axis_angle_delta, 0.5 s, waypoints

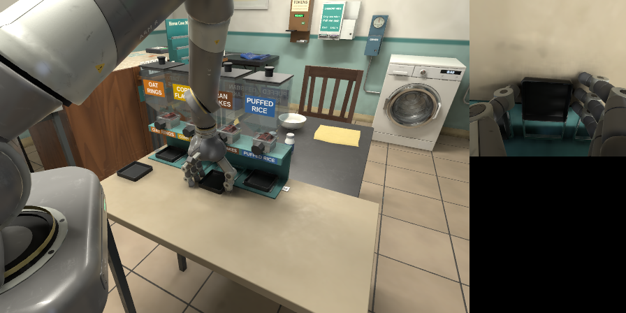R 444 381 27, 7 5 -100, -62 79 0, 99, tips 0 -63 176, 30 61 178, 0 59 178, -30 59 179. Base. Camera 224 -300 512, 35 80 -48, 91 -40 0

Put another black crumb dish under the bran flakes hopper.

position: -0.3 -0.2 2.0; rotation: 0.00 0.12 -0.99 2.8; gripper: 10.4; thumb: 0.0 -0.2 0.0; index: 0.0 0.3 0.0; middle: 0.0 0.3 0.0; ring: 0.0 0.3 0.0
base: 0.0 0.0 0.0
